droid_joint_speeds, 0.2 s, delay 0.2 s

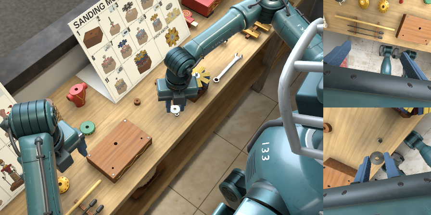R joints 99 24 -102 103 -84 80 -59, 422 -53 76, 0 0 -100, -69 -73 0, 30. L joints 111 60 -86 95 103 -111 38, 442 332 254, 0 0 -100, 0 -100 0, 110. Torso joints 255. Base. Camera 93 438 952, 34 -44 -83, -77 -63 2

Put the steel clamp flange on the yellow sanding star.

[0.20, 0.63, -0.07, 0.11, 0.10, 0.12, -0.68, 0.79, 0.01, 0.00, 0.00, -0.01, 0.00, -0.01, 0.00, 0.00, -0.005, 0.000, 0.000, 0.00]
